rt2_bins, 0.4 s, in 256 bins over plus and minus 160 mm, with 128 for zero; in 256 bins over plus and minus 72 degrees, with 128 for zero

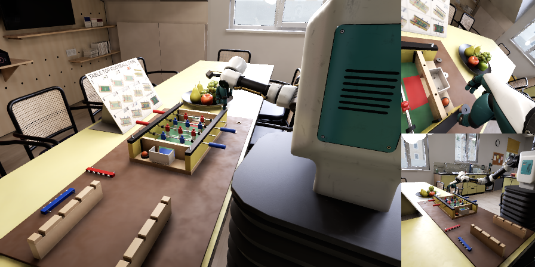R 478 -595 871, 3 -4 -100, 65 -76 5, 57, tips 15 10 125, 24 82 125, 6 83 125, -10 40 66, -21 39 60. Base. Camera 30 463 1286, 42 -79 -45, -88 -47 0

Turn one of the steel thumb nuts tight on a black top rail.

0 146 114 128 128 128 128 107 128 129 128 128 128 128 128 128 128 128 128 128 128 128 128 128 128 128
